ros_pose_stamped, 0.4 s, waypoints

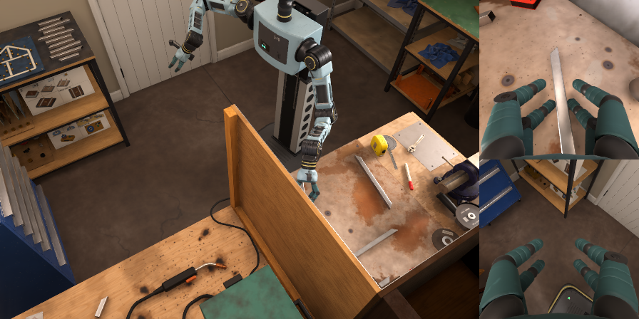R 430 -391 95, 32 -47 -82, -82 -57 0, 46, tips 19 -31 131, 19 31 131, -19 31 131, -19 -31 131. L 481 595 30, 53 47 -71, 66 -75 1, 38, tips 19 27 131, 19 -27 131, -19 -13 131, -19 21 135. Base. Camera 1190 1037 1454, -37 -45 -82, -76 65 -2
right_pose: {position: {x: 0.4303, y: -0.3906, z: 0.0950}, orientation: {x: 0.845, y: -0.443, z: 0.264, w: 0.138}}
right_gripper: {position: 0.0456}
right_thumb: {thumb_x: 0.0186, thumb_y: -0.0308, thumb_z: 0.1311}
right_index: {index_x: 0.0186, index_y: 0.0311, index_z: 0.1311}
right_middle: {middle_x: -0.0186, middle_y: 0.0310, middle_z: 0.1308}
right_ring: {ring_x: -0.0186, ring_y: -0.0313, ring_z: 0.1307}
left_pose: {position: {x: 0.4806, y: 0.5954, z: 0.0295}, orientation: {x: -0.863, y: -0.329, z: -0.359, w: 0.133}}
left_gripper: {position: 0.0376}
left_thumb: {thumb_x: 0.0186, thumb_y: 0.0270, thumb_z: 0.1313}
left_index: {index_x: 0.0186, index_y: -0.0267, index_z: 0.1312}
left_middle: {middle_x: -0.0186, middle_y: -0.0130, middle_z: 0.1311}
left_ring: {ring_x: -0.0186, ring_y: 0.0213, ring_z: 0.1352}
base: {forward: 0.0000, left: 0.0000, turn_left: 0.000}

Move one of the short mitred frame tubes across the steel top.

right_pose: {position: {x: 0.4301, y: -0.3898, z: 0.0955}, orientation: {x: 0.844, y: -0.446, z: 0.264, w: 0.139}}
right_gripper: {position: 0.0453}
right_thumb: {thumb_x: 0.0186, thumb_y: -0.0307, thumb_z: 0.1312}
right_index: {index_x: 0.0186, index_y: 0.0308, index_z: 0.1311}
right_middle: {middle_x: -0.0186, middle_y: 0.0308, middle_z: 0.1308}
right_ring: {ring_x: -0.0186, ring_y: -0.0311, ring_z: 0.1307}
left_pose: {position: {x: 0.4808, y: 0.5942, z: 0.0532}, orientation: {x: -0.863, y: -0.330, z: -0.357, w: 0.135}}
left_gripper: {position: 0.0351}
left_thumb: {thumb_x: 0.0186, thumb_y: 0.0260, thumb_z: 0.1313}
left_index: {index_x: 0.0186, index_y: -0.0257, index_z: 0.1312}
left_middle: {middle_x: -0.0186, middle_y: -0.0147, middle_z: 0.1302}
left_ring: {ring_x: -0.0186, ring_y: 0.0267, ring_z: 0.1345}
base: {forward: 0.0005, left: 0.0000, turn_left: 0.000}
